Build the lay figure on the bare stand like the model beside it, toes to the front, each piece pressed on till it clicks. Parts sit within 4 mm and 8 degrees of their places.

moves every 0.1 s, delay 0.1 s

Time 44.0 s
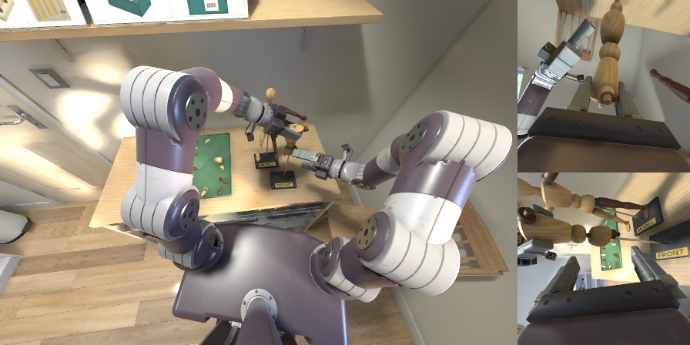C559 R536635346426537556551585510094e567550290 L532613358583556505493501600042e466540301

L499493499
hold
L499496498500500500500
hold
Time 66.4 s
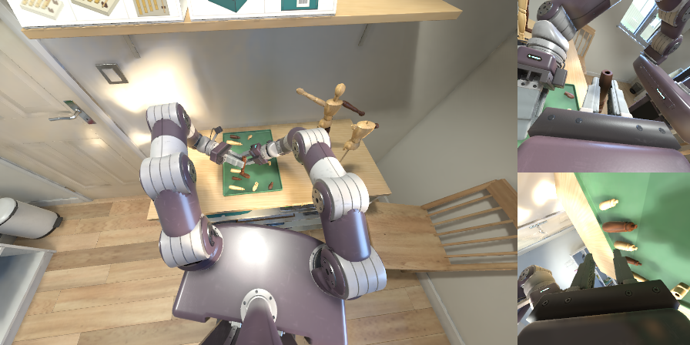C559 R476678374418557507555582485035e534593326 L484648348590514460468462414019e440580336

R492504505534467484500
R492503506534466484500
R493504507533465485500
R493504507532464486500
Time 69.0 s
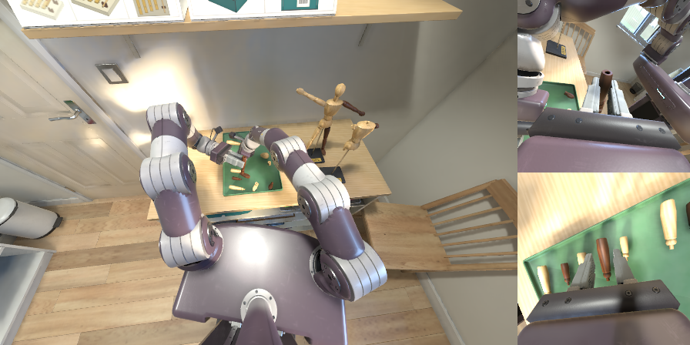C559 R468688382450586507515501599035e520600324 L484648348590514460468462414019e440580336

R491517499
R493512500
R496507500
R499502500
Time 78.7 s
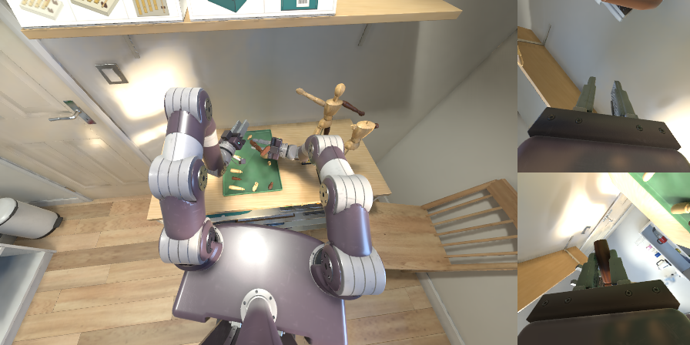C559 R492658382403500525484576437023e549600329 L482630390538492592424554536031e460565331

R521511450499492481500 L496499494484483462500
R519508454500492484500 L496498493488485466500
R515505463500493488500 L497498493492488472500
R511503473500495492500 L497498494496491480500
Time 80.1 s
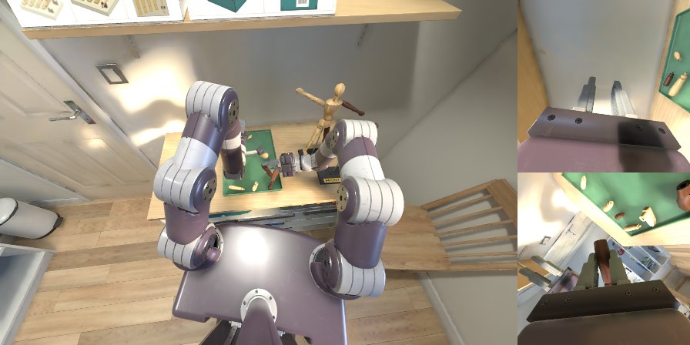C559 R504664355407534511520574436023e556581322 L480630387506504600480598498031e475559323

hold
B500497498
B499487491
B497474482
R504499498 B496460473
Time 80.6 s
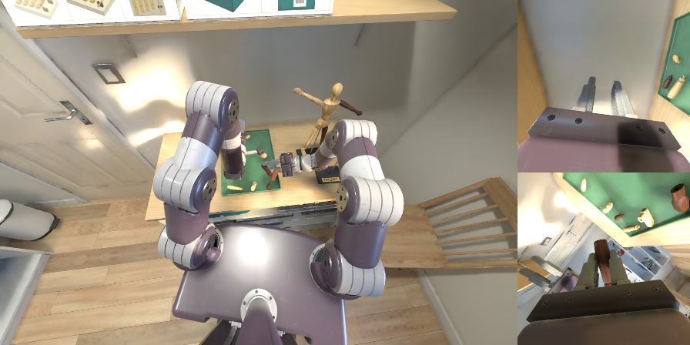C559 R505664355407535511520574436023e557581322 L481630387506504600480598497031e476559322

B495449466
B493441460
B492437457
B492436456
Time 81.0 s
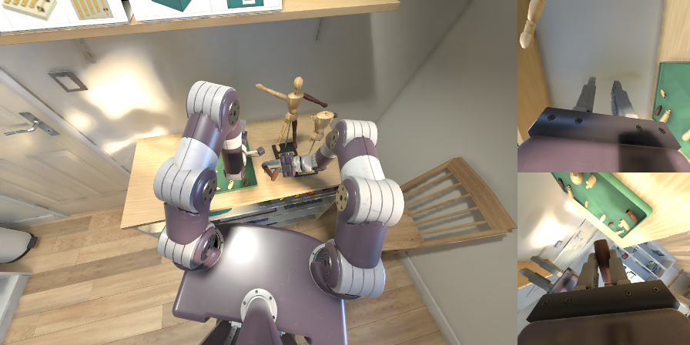C559 R504664354407534511520574436023e552581323 L481630387506504600480598498031e471558322

B493440459
B494447463
B495456470
B497468478
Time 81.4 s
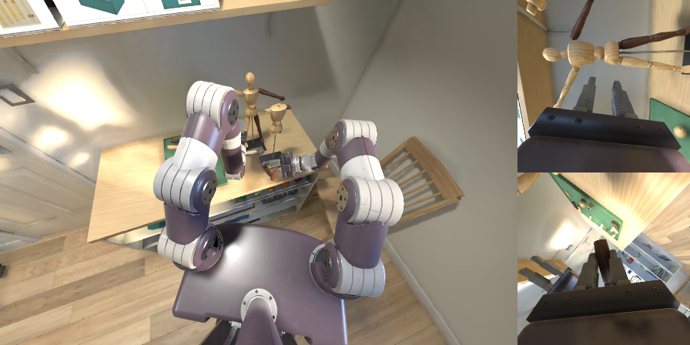C559 R503664355406534511519574436023e551581323 L480630387506504600479598498031e470559323

B498481487
hold
hold
hold
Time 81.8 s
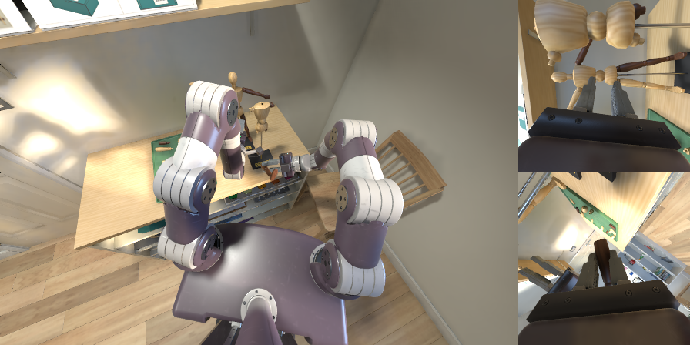C559 R503664355406534511519574436023e554581322 L479630387506504600480598498031e473559323

hold
hold
hold
hold
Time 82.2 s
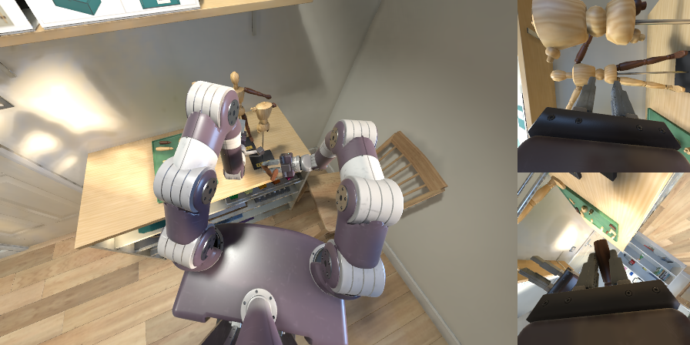C559 R504664355407534511520574436023e556581322 L480630387506504600480598498031e475559323

hold
R502498507509499503500 L504500498498497493540
R506497515518498506500 L511500496495494485540
R511495523528498509500 L517500493494490477524
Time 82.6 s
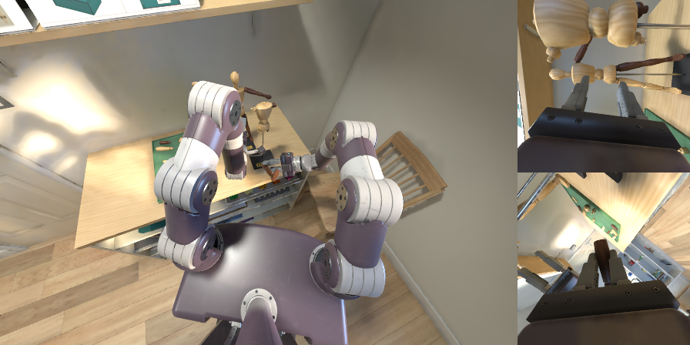C559 R505664357406531512518580443023e557582322 L482630387503505600486599495067e477558322

R513494529537499511500 L519500490493487470500
R512493532543501511500 L520499488493484466500
R511491532547503511500 L519499487493483464500
R508491530548505509500 L518499488495483464500
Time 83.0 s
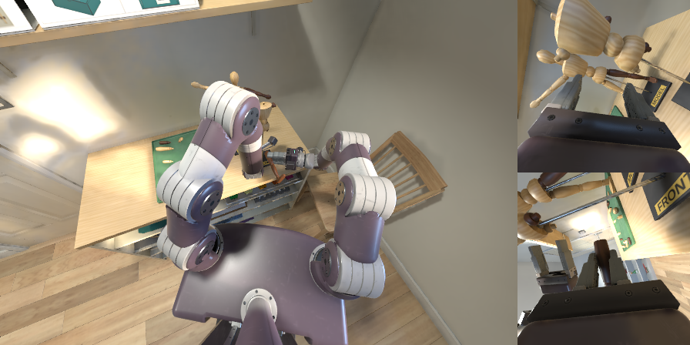C559 R509662369403508521506599492023e560594325 L489630383489517598530594487076e485554313

R506492529549506507500 L516499490497483465500
R504492527549508504500 L516497493498483465500
R502491524550509503500 L518497494499482464500
R501491522550510501500 L519497495499481462500
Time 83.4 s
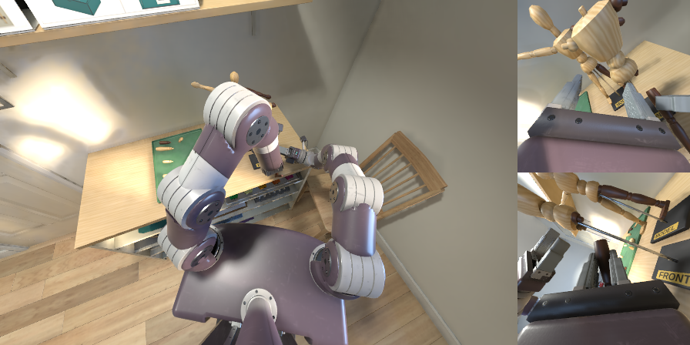C559 R512658381405483525501581559023e561611327 L496630380477530593575566497076e490549304

R500494519548511499500 L519497496500481462500
R500498516544512497500 L517496496500483466500
R499502513539513496500 L516497497500485471500
R498503510532512496500 L513498499500488476500
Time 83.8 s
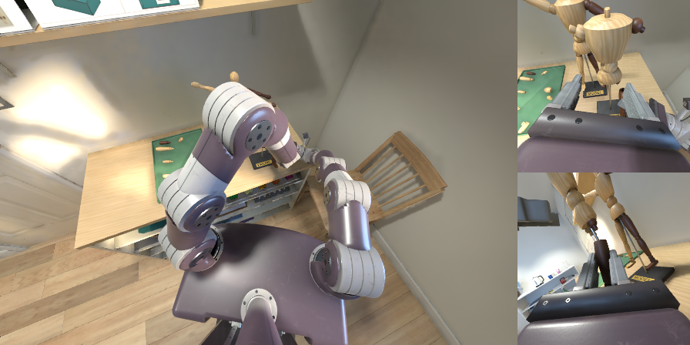C559 R512657389408469523514528595023e559626327 L504629378473543586596520520076e491547300

R496502508524509496500 L509500502500491482500
R493496505514505497500 L502503506499495490500
R490490502 L497505510499498496500
R492491500 L496504507
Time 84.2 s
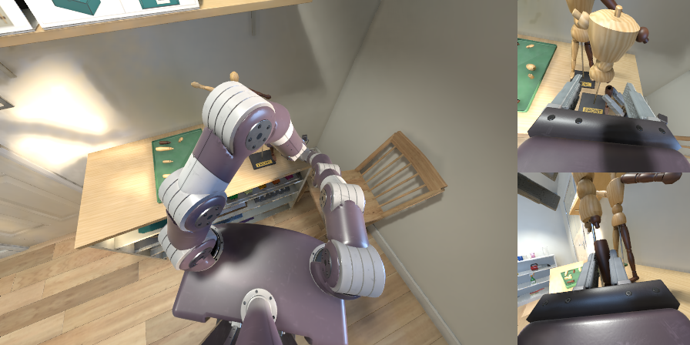C559 R510657392409467523525498597023e558634326 L507630380473550582595499531076e490546300

R496495499
hold
hold
hold
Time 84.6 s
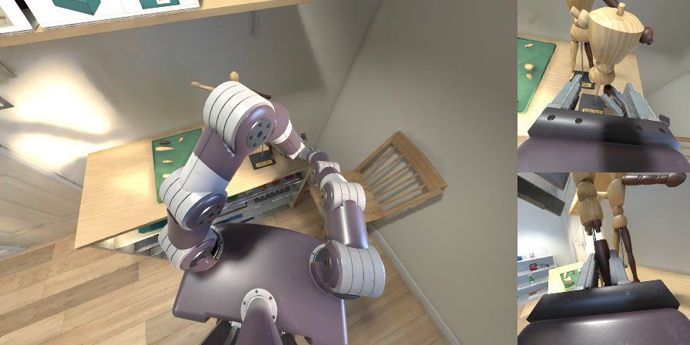C559 R509656392408467523525498597023e557631326 L506631381473550582595499531076e491547302

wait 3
L499499499
hold
hold
R498495499502501500500 L496502505501499500500
R497492499503502500500 L493504512501499501500
R497493500 L492506515501499502500
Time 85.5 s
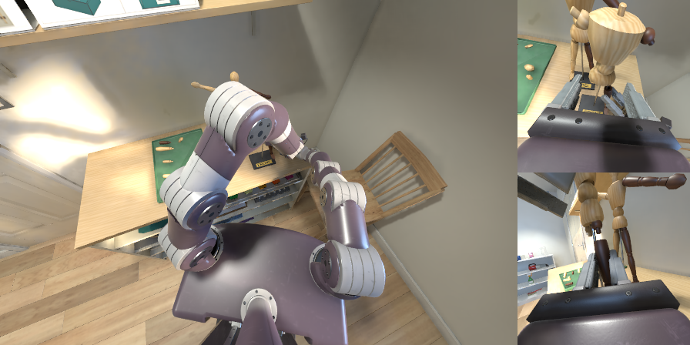C559 R509655393409467524526497596023e557631326 L505631383472549582595499532076e491548302

L493506515
L493507515500499501500
L493508516
L494507512
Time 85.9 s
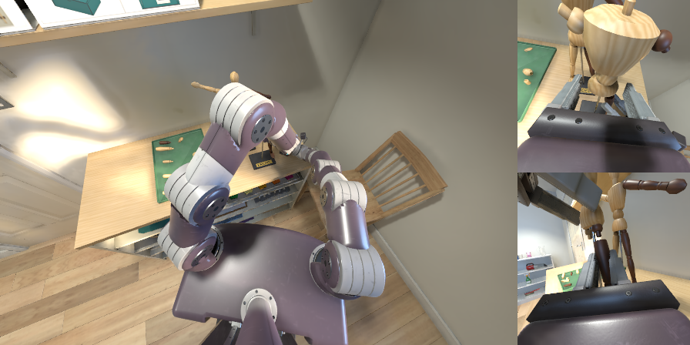C559 R508654393409466524527496596023e556629326 L503634389471549582594501533076e491551307

L496504508
L498501503
hold
hold
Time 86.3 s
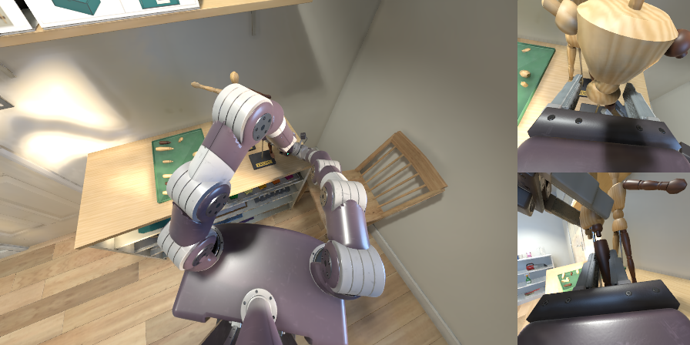C559 R508654393409466524527496596023e556629326 L501637393470549582594501533076e491554311

hold
L500499499500500500460
L500499499500500500460
L499499499501500500460
L499499499501500500490
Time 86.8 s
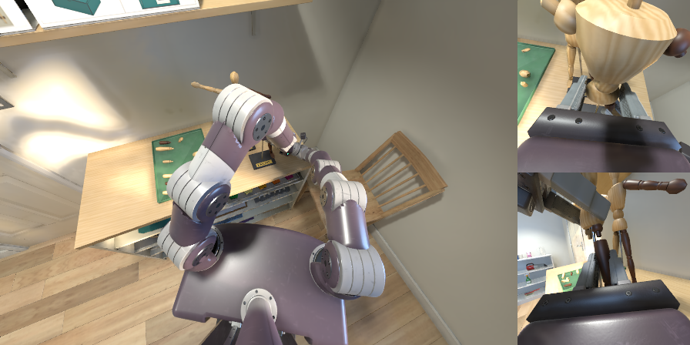C559 R508654393409466524527496596023e556629326 L502637393470549582594502533059e491554311

R499498498 L499499499500500500490
R499496498 L499499499500500500490
R499495498500499501500
R499495498
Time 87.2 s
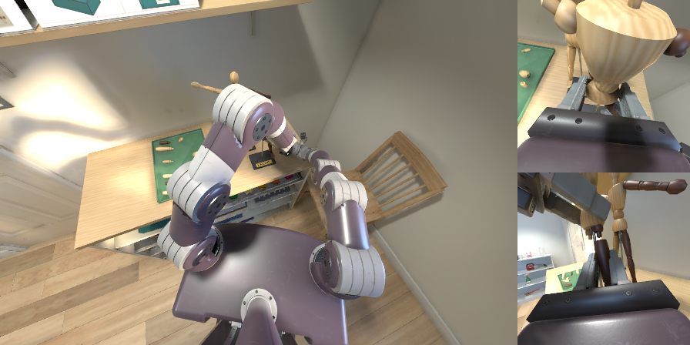C559 R508653392409466524527496596023e556628326 L501637393470548582594501533059e491554311

R498495499
R498494499
R499494499
R499494498
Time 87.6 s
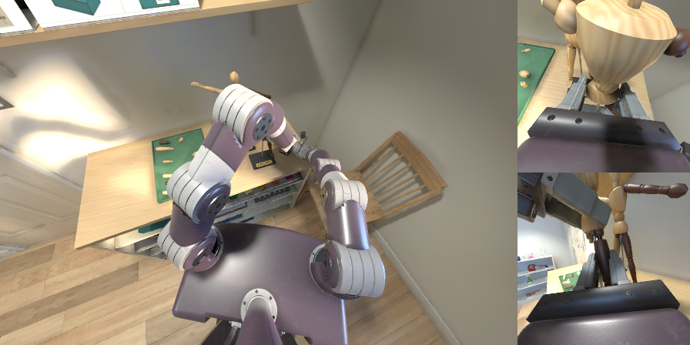C559 R508652392409465523526496596023e556627326 L501637393470548582594501533059e491554311

R499495498
hold
hold
R499494498501500501500 L500503499500500499500
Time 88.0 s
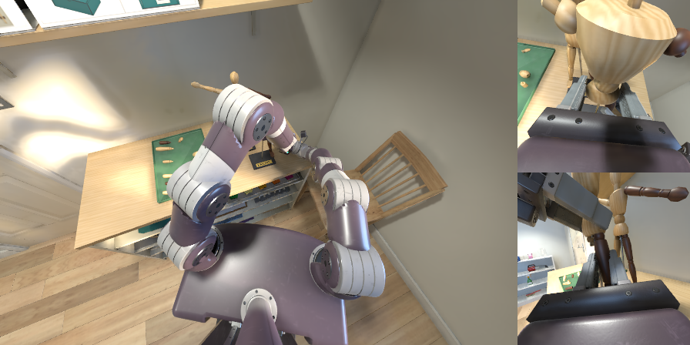C559 R508650392409466523526496596023e556625327 L501637393470548582594501533059e491554311

R498489498 L500507500499500499500
R497486498502499502500 L501510500
R497484498 L501512500
R497484498 L501512500498501499500
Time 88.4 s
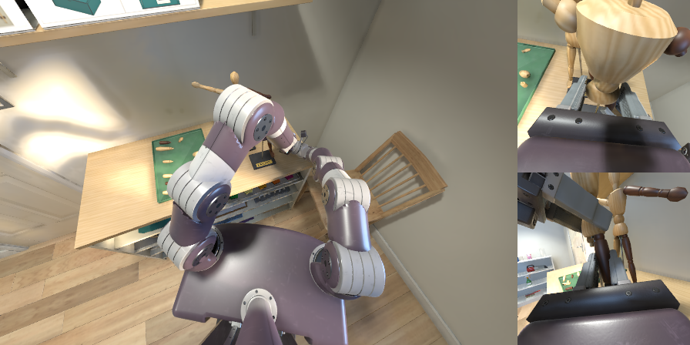C559 R508650392409466524527497596023e556624326 L502637393470548582594501534059e492554311

R497485498
R498490498502499502500 L501504499499501499500
R498495498 L500500498
R498496498 L500499499
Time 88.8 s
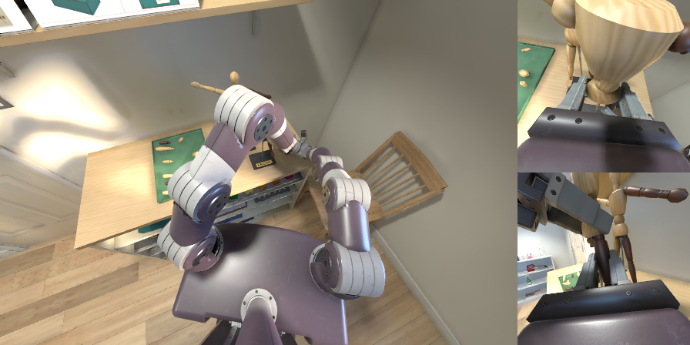C559 R508650392409466524527496596023e556624326 L502638393470548582594501534059e492554311

R499496498501499501500
hold
hold
R499499498
R500501498
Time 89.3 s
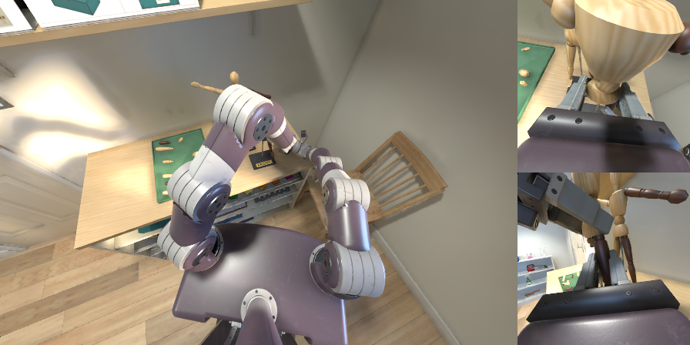C559 R508650392409466524527496596023e556624326 L502638393470549582594501534059e492554311

R500502498500500500500
hold
hold
R500502498500499499510 L499500499500500500510
R500502498500500499509 L499500499500500500509
